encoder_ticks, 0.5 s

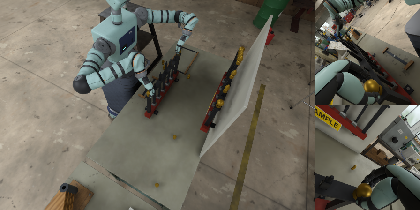R joints 71 87 -44 128 109 -116 121, 446 -303 251, -1 1 -100, 90 -44 -1, 23, tips 12 22 104, 21 58 105, 5 58 105. L joints 73 57 -38 104 138 -99 2, 446 118 253, 0 0 -100, 1 100 0, 25, tips 14 -20 105, 20 -57 106, 5 -58 105. Torso joints 265. Base. Camera 744 -801 1015, -23 49 -84, 88 48 4
2856,3036,1548,3504,3286,730,3429,23,12,22,104,21,58,105,5,58,105,2874,2700,1617,3229,3620,924,2065,25,14,-20,105,20,-57,106,5,-58,105,265,0,0,2048

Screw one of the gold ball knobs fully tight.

3197,2960,1163,3436,3525,479,4002,8,16,39,99,19,49,103,5,51,102,2944,2607,1568,3060,3894,648,1824,10,12,-36,100,19,-48,103,5,-49,102,264,0,0,2048
